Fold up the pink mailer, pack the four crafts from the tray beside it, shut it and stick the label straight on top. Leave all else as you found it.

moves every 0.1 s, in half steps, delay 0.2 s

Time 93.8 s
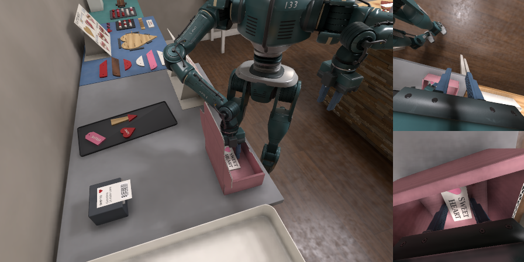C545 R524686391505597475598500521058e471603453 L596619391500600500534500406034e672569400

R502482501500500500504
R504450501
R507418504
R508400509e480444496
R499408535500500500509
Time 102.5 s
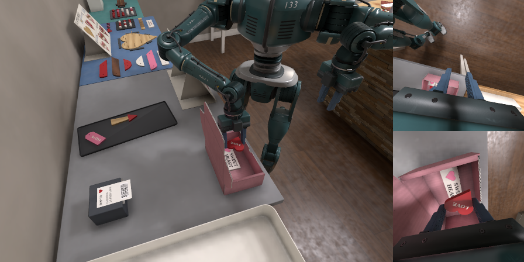C545 R526668391506597476597500525062e468591451 L596619391500600500534500406034e672569400

R492558500e509530505
R496528501
R497510501
hold
hold
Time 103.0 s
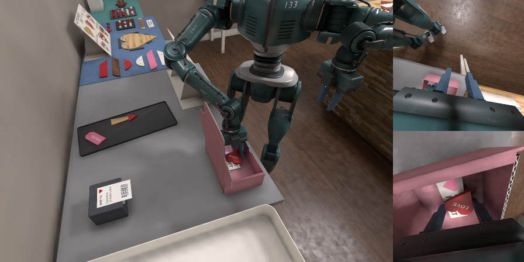C545 R525684390506597475597500525062e472600451 L596619391500600500534500406034e672569400

hold
hold
R498500499
hold
R498500499
hold
hold
R500500500500500500510
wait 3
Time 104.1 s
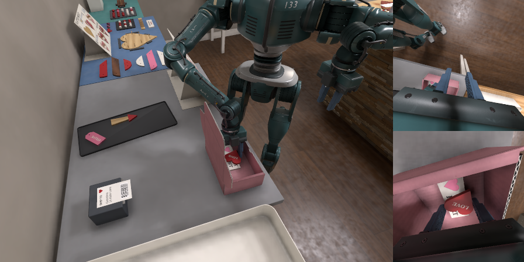C545 R525684390506597475597500525067e472600451 L596619391500600500534500406034e672569400

R500494500500500500504
R502466501
R501432503
R501408511
R497402524500500500493e467442511
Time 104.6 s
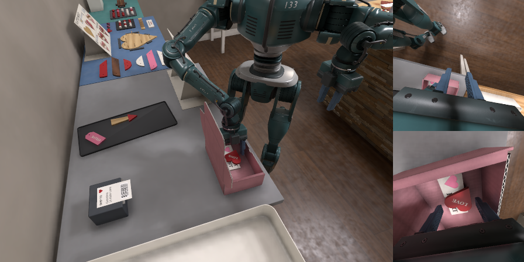C545 R525679390506597475597500525076e471599451 L596619391500600500534500406034e672569400

R487418563
R472440602500500500487
R465454625
R461460630502500501494
R454464626502504501500e438472598
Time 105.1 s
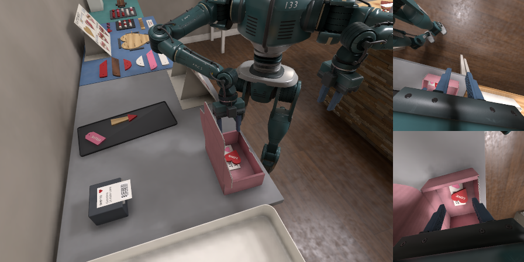C545 R521658406506596474597500525063e460586459 L596619391500600500534500406034e672569400

R440466617502514501497e444472610
R412474592503534499500
R386484563503552499500
R370496535502562501500
R362506518500564500500
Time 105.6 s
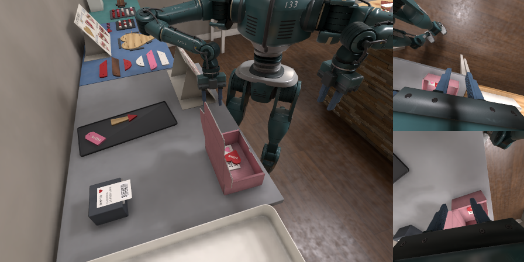C545 R504648435502596474600500508054e444580487 L596619391500600500534500406034e672569400

R359516515500562500500
R359522521502556501500
R363528524502548501500
R364532526500544500500
R366532527499542502500
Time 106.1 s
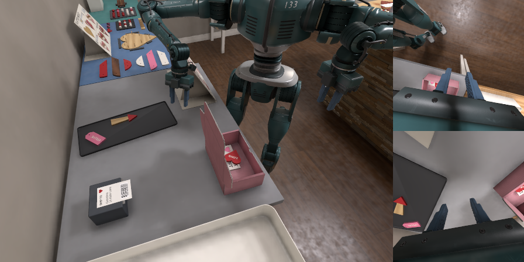C545 R467652441489597477589500455054e441579516 L596619391500600500534500406034e672569400

R366532527499540502500
R366532525500540500500
R366534527500540500500e497496501
R368532528499540502500
R368532526499540502500
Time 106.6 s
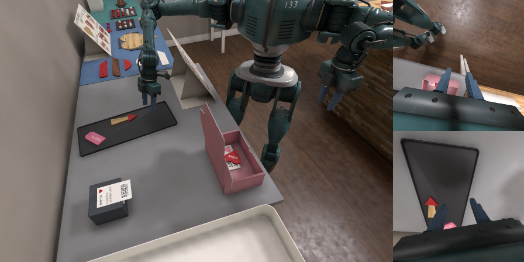C545 R431661448481597483566500425054e443579527 L596619391500600500534500406034e672569400

R372534527500538500500
R380530523500536500500
R424518514499522502500
R472506504499508502500
R496500501
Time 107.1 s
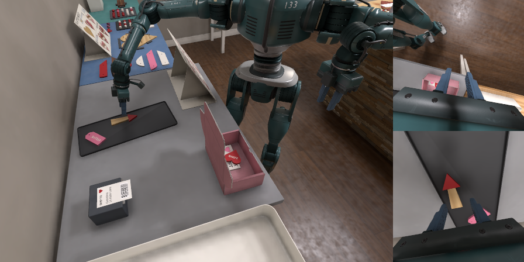C545 R398669456477597491536500407054e442581521 L596619391500600500534500406034e672569400

hold
hold
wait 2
R503500499
hold
hold
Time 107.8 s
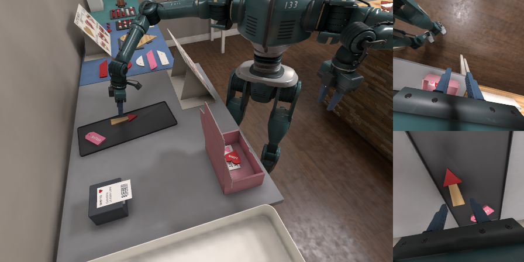C545 R396669456476597491535500406054e441582519 L596619391500600500534500406034e672569400

hold
R494540505
R487578508
R487586508500502500500e500524460
R492564504e500522466
R497532501
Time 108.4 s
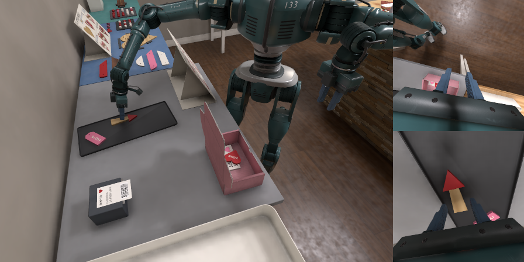C545 R395680457476597491535500406054e441585516 L596619391500600500534500406034e672569400

R501512503
hold
R500502500500500500495
hold
R501500498500500500495
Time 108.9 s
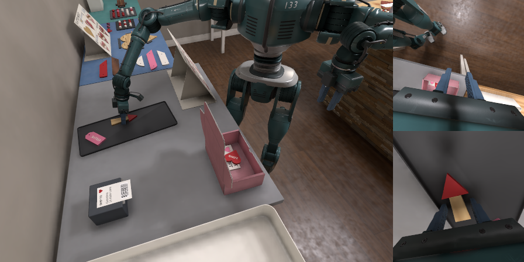C545 R395686457476597491535500406053e441588512 L596619391500600500534500406034e672569400

hold
R501500498500500500495
hold
R500500500500500500495
hold
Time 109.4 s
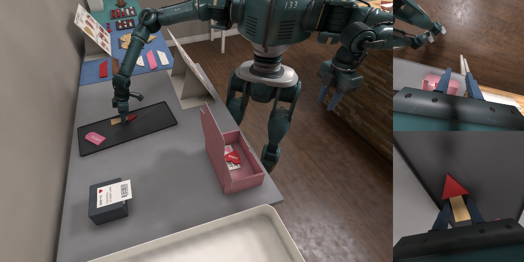C545 R395686457476597491534500406040e441588511 L596619391500600500534500406034e672569400

R500500500500500500495
hold
R500502500500500500495
hold
R500500500500500500495
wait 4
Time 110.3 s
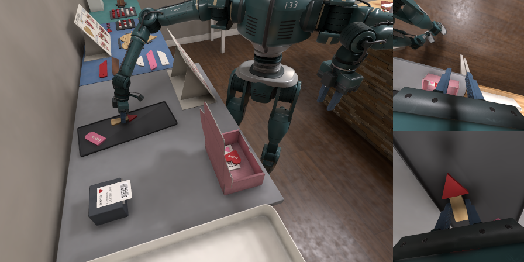C545 R395686457476597491534500406032e441588511 L596619391500600500534500406034e672569400

R498500499
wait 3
R506458500500498500500
R520420498500494500500
R556420488500482500500
R596444480500472500500
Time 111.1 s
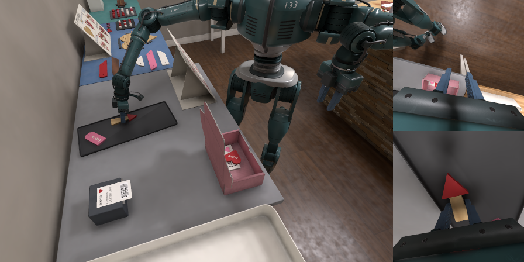C545 R395683457476597491535500406032e441586513 L596619391500600500534500406034e672569400

R620464473500466500500
R628474473501462498500
R630478472501462498500
R630478472501462498500
R630480472500462500500e495492488
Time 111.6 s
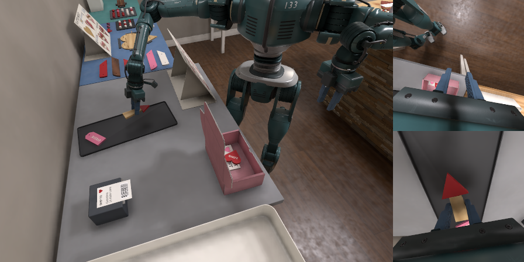C545 R419668452478596485557500418032e442581525 L596619391500600500534500406034e672569400

R630480472500462500500e495496475
R630478472500462500500e494502465
R630480474501462498500e493504454
R630480474501458498500
R631482476500454500500
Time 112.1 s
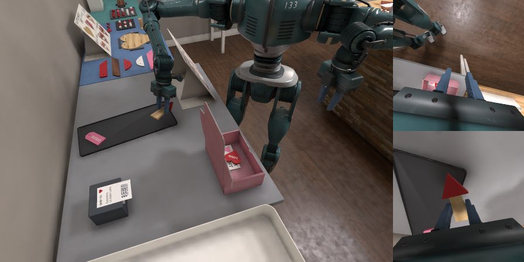C545 R454663444484596478582500443032e442580521 L596619391500600500534500406034e672569400

R634486481500450500500
R633490483500444500500
R631494482501438498500e512510401
R627498477501438498500e522508390
R614502452500448500500e535506375
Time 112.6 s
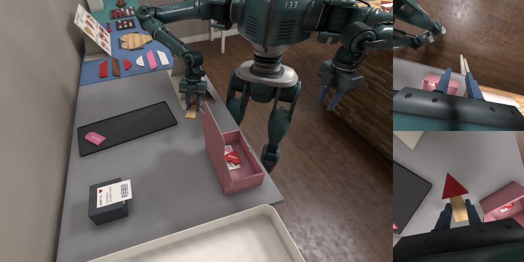C545 R490658438495596474599500483032e441583502 L596619391500600500534500406034e672569400

R596504421500462500500
R569504394500478500500
R550504380
R539504374
R535506375
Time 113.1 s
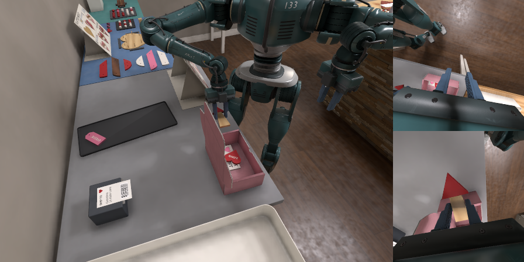C545 R517659421506597475597501524032e451585470 L596619391500600500534500406034e672569400

R528526389e562516436
R519550412e555526452
R504576447e539542477
R493590481e523548495
R490578497
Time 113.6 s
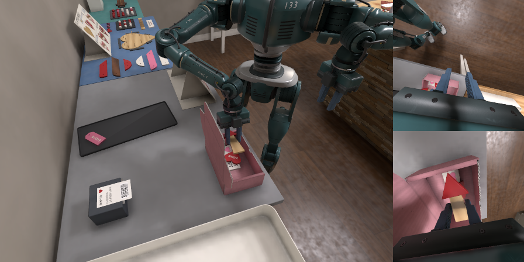C545 R526665392506597475597500525032e468589451 L596619391500600500534500406034e672569400

R492554500
R496528501
R497510501
hold
hold
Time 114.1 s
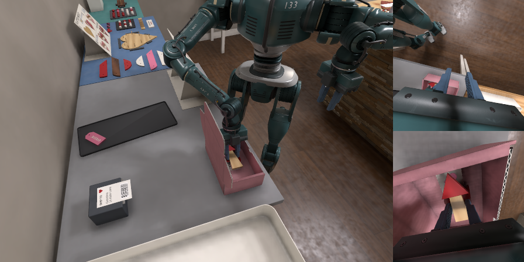C545 R525681389506597475597500525032e472598450 L596619391500600500534500406034e672569400

R500500500501500498510
hold
R500498500500500500500
hold
R500480500500500500504
R502448501
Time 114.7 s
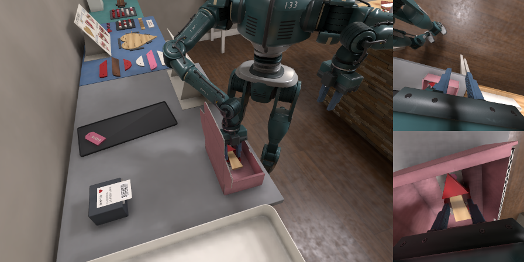C545 R525682389507597475597500525042e472598450 L596619391500600500534500406034e672569400

R500422513500500500495
R496410532e467444513
R484426564500500500481
R472458602
R464482629502500501481
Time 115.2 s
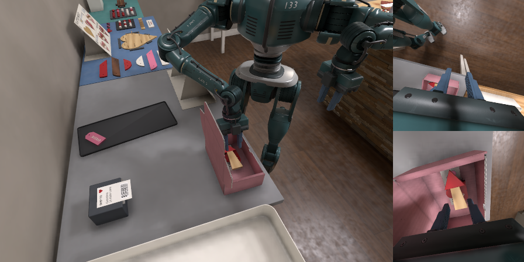C545 R525667392507596474597500525041e467590452 L596619391500600500534500406034e672569400

R459488636
R451490631502496501482
R433490621502490501500e435478626
R410492593502480501500e442468643
R386498556503470499500e460468647
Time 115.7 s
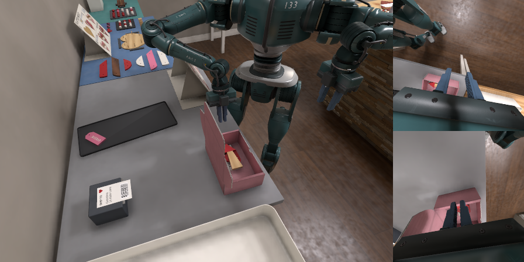C545 R516659424507596474597500526005e450585473 L596619391500600500534500406034e672569400

R368502526500470500500e479474634
R362504505496482501500e493482611
R361508494491502501500e500490588
R357512487486522504500
R355516482483538507500
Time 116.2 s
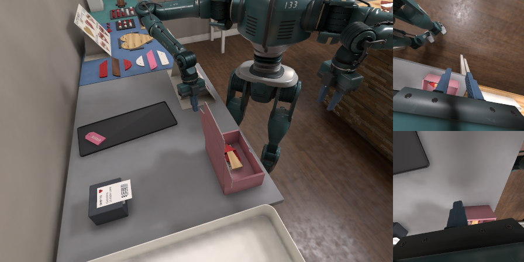C545 R485658437511596475589501545000e441578509 L596619391500600500534500406034e672569400

R355518480479552506500
R355518480477560505500
R354518479477562505500
R354516479477562507500
R353516481477562507500e496506478
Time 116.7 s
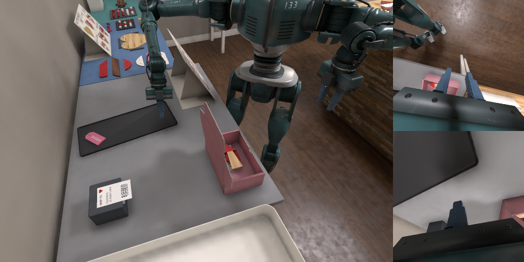C545 R447662433495591459599510509000e442579522 L596619391500600500534500406034e672569400

R353516481477562505500
R353516481477562505500
R354518484477562505500
R356516484477562507500
R362516484477558505500
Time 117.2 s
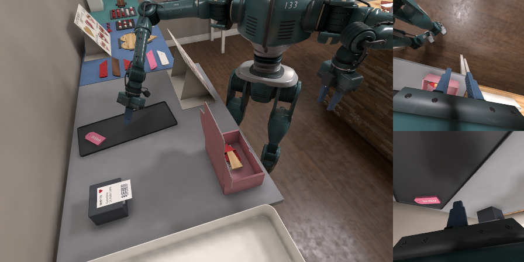C545 R407667428465581453588510453000e441582516 L596619391500600500534500406034e672569400

R376514486479554506500
R395512488484546505500
R438508491489528503500e514526443
R477504495496512501500e507510471
Re502500488
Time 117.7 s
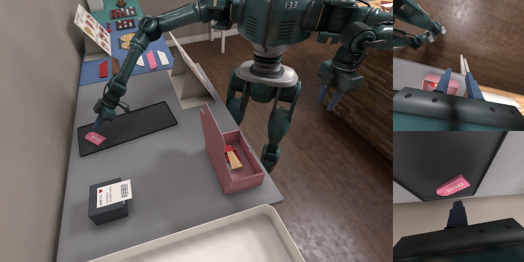C545 R372671426440571463554502416000e443593498 L596619391500600500534500406034e672569400

hold
hold
hold
hold
hold
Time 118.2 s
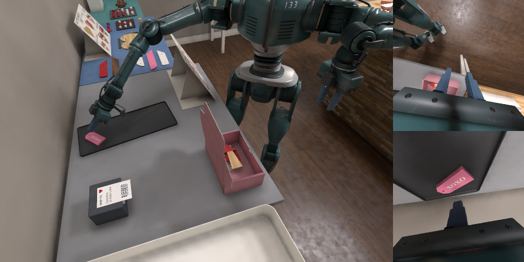C545 R369671425437570465549500413000e444594494 L596619391500600500534500406034e672569400

R503502499
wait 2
R498506499
R492534504500502500500
R486562506
R490562505500502500500
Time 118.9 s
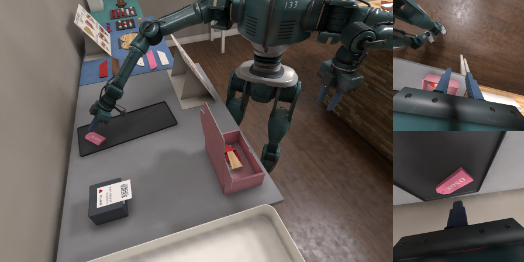C545 R370672425437570465549500413000e444594494 L596619391500600500534500406034e672569400

R496540501
R498518499
R503510503
R519510512
R539510523
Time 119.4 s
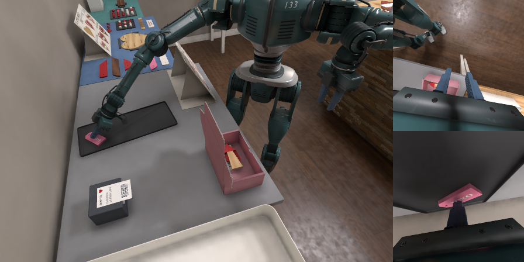C545 R367683426437569465548500412000e449604486 L597619391500600500534500406034e672569400

R548510528
R550512528
R549512526
R550510528e491486543
R548510528e492486537
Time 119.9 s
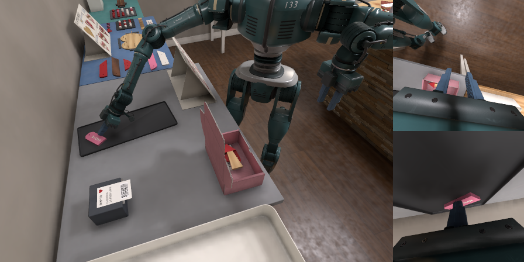C545 R376683431436569465548500412000e445599498 L597619391500600500534500406034e672569400

R548510528e496490534
R550510528503500499500e497492535
R550510528
R547504525
R543494524501502498510
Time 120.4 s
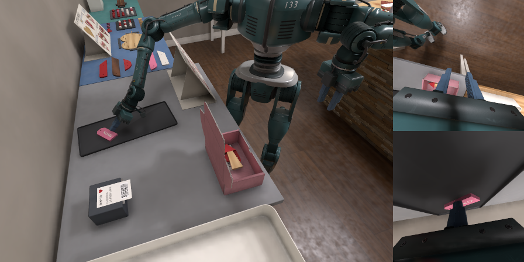C545 R389684438436569465548500412000e443596509 L597619391500600500534500406034e672569400

R527470515500506494508
R506446506501514490515
R498450499501526484500
R499470497501538477523
R499482497502544473500
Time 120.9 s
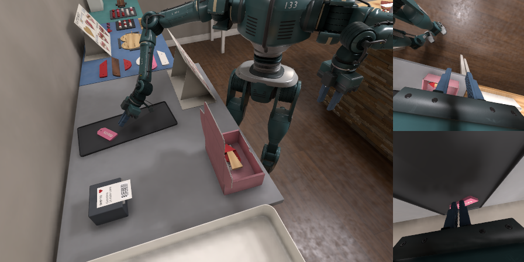C545 R397678442438572469543498410009e443592516 L596619391500600500534500406034e672569400

R501486498503544471519
R501488498501544471500e498494466
R501490498501544471518e498494460
R503490497501544471500
R506488495501544471518
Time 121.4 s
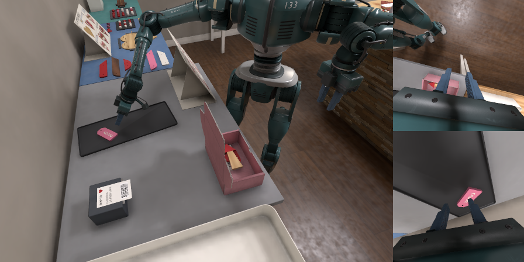C545 R397673442449585492505494400046e442590510 L596619391500600500534500406034e672569400

R504488495503544471500
R504488495502540473500
R503492497501526484500
R500496500500510494500
hold
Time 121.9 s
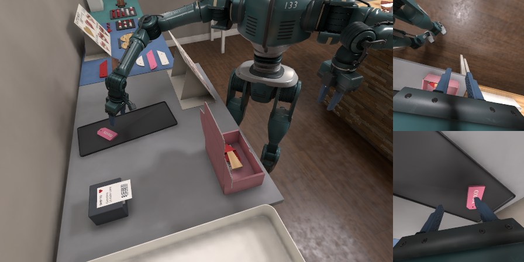C545 R397670441473596509464499407072e442590499 L596619391500600500534500406034e672569400

R500502500500500500500
R500502500
hold
hold
hold
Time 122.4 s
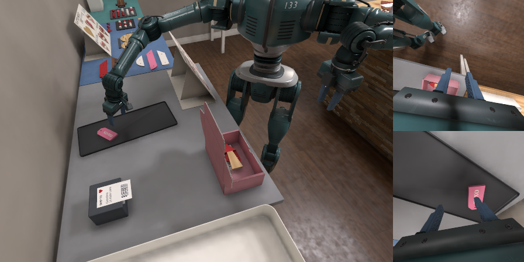C545 R397669441476597510460500408072e443591498 L596619391500600500534500406034e672569400

R499500502
R497498501
hold
R500500500
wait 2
R487506496502492507488
R474514490502484513475
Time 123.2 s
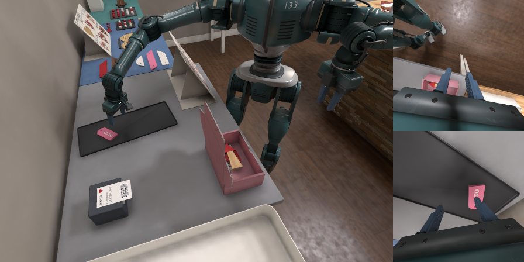C545 R397669441476597510460500408072e443591498 L596619391500600500534500406034e672569400

R471518487503482516500
R471518487503482516474
R471516487503480516500
R471516487502480515480
R469516486502480515500
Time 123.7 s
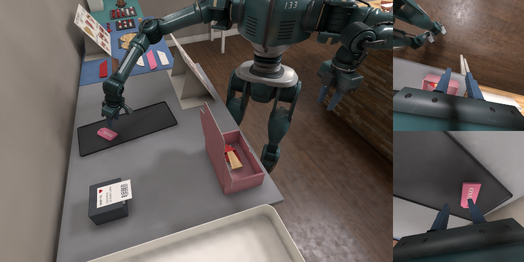C545 R391673438464593508473499404038e444593495 L596619391500600500534500406034e672569400

R468516488503482516484
R471516487503482516500
R471516487502482515486
R474520488502482515500
R478524491502484513500
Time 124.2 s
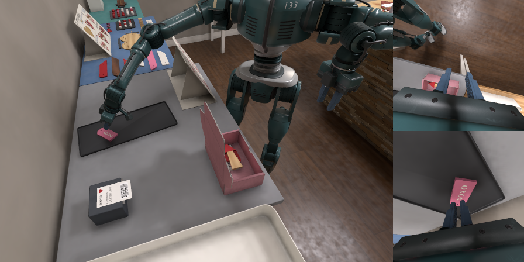C545 R383677435451587503491499400006e445596490 L596619391500600500534500406034e672569400

R486530491
R495532496
R501522498
R503512503
R518512510
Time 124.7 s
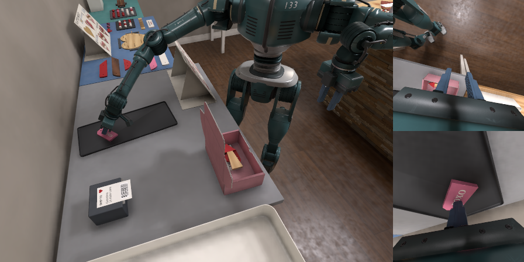C545 R379683433444583500500500400000e448601486 L597619391500600500534500406034e672569400

R536512520e484484537
R547512525e483482541
R548512528503500499500
R546512527
R546512527
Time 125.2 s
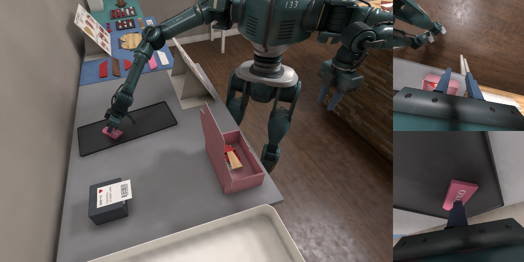C545 R385683436443582499500499400000e446598492 L597619391500600500534500406034e672569400

R546514527
R542508526501502496510
R530480518500506494508
R512452510499510489519
R499446502498518487500
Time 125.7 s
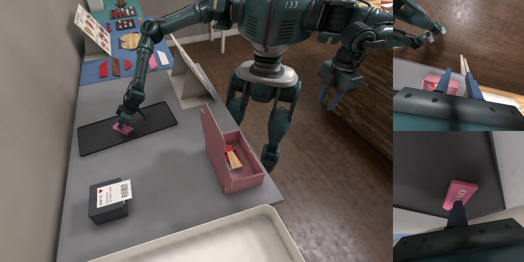C545 R396683442444583500500499400003e443596501 L597619391500600500534500406034e672569400

R500466500497524484523
R501482498497528484500
R498486499497528484518
R498488499497528484500e500492479
R501488498495526484517
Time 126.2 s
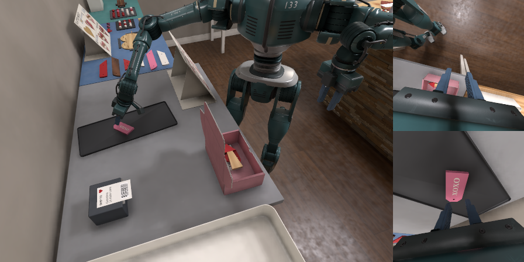C545 R397674442455589507480498402037e442592503 L596619391500600500534500406034e672569400

R501488498495526484500
R498488499497528484517
R499488497497526484500
R501490498496524486500
R501494498497516491500
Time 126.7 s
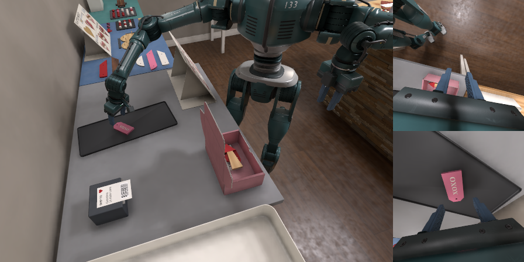C545 R396670442471595513456499410071e443591498 L596619391500600500534500406034e672569400

hold
R500500500
R499500502500500500500
hold
hold
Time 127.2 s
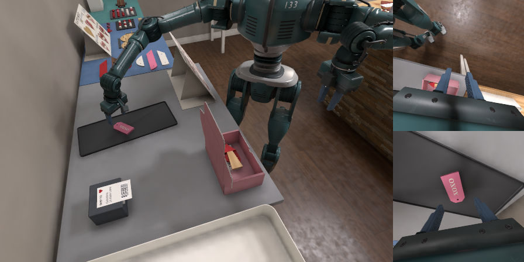C545 R396669442478597513448500415071e443591496 L596619391500600500534500406034e672569400

R502540507500498500500
R502578513
R503586511500498500500
R501564504
R500534500
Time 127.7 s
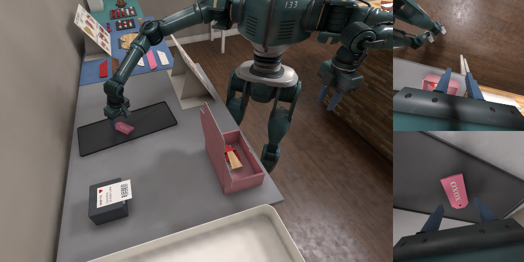C545 R397680444478597513448500414071e444595495 L596619391500600500534500406034e672569400

R500510500
hold
R500500500500500500495
hold
R500500500500500500495
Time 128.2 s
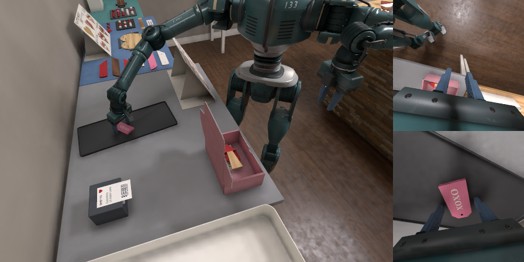C545 R397686444478597513449500414071e446599493 L596619391500600500534500406034e672569400

R500500500500500500495
R500500500500500500495
R500500500500500500495
R500500500500500500495
R500500500500500500495
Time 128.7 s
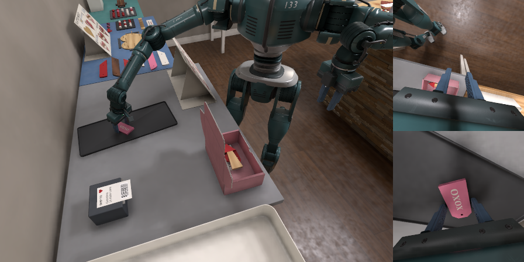C545 R397686444478597513449500414056e446599493 L596619391500600500534500406034e672569400

R500500500500500500495
R500500500500500500495
hold
hold
R500500500500500500495
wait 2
R506456500500496500500
R519414500500488500500e477448547
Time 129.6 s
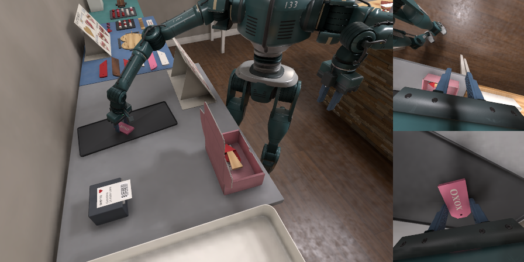C545 R397686444478597513449500414049e446599493 L596619391500600500534500406034e672569400

R552412500500472500500e476444562
R587436498502454501500
R610450497502442501500
R623454495501434498500
R631456495501430498500
